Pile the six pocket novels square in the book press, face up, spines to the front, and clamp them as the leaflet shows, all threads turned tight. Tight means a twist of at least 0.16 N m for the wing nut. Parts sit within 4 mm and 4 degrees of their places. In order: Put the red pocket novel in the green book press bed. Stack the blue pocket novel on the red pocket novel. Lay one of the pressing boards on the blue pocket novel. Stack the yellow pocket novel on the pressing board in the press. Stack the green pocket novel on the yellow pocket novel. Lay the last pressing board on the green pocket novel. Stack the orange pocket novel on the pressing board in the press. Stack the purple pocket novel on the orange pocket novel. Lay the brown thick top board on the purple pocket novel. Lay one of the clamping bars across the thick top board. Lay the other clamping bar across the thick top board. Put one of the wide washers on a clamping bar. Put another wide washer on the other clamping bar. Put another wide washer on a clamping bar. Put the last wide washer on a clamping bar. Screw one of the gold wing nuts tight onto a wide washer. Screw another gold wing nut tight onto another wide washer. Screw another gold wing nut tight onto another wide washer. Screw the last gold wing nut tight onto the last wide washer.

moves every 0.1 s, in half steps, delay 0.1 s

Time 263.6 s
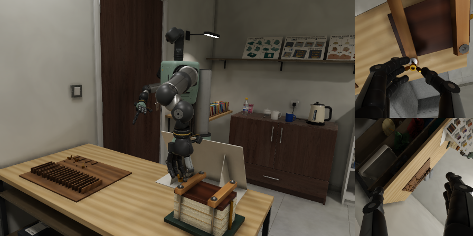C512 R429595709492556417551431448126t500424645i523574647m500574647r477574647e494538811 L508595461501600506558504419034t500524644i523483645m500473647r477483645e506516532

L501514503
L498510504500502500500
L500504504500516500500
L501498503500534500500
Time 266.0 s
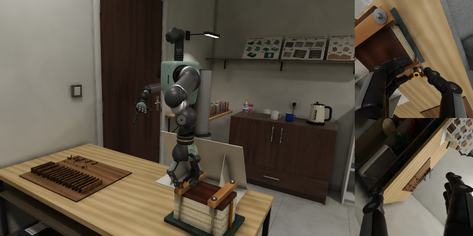C512 R429595709492556417551431448126t500424645i523574647m500574647r477574647e494538811 L511599458501600501407501464039t500529645i523481645m500472647r477481645e516514531

L498498526500484500500t500502500i500491501m500497500r500491501e559486502
Re500502500 L474496539498470499500t500501500i500494501m500501500r500494501e573490506
L475496552498462499500i500496501r500496501
L489496555500462500500r500499501
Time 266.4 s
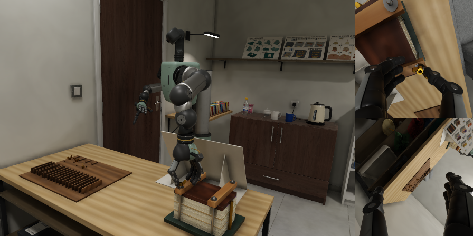C512 R430595708492556417551431448126t500424645i523574647m500574647r477574647e494538811 L510599463501600500414501449043t500531645i523473646m500470647r477473646e527513531

L500502542500472500500t500498500i500500501
L507500521500484500500t500494499i500502500m500502500r500502500
L513496511500490500500t500489498i500505499m500504499r500505499
L512496508500490500500t500498500i500499500m500501500r500499500
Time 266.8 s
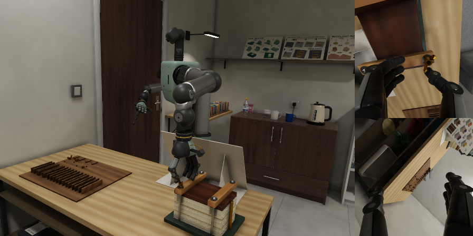C512 R429595709492556417551431448126t500424645i523574647m500574647r477574647e494538811 L510600470501600500424501435042t500531645i523473647m500472647r477473647e539514534

L514496509500490500500i500498500r500499500
L513496511500490500500
L513498511500490500500r500499500
L511498510500490500500i500501500
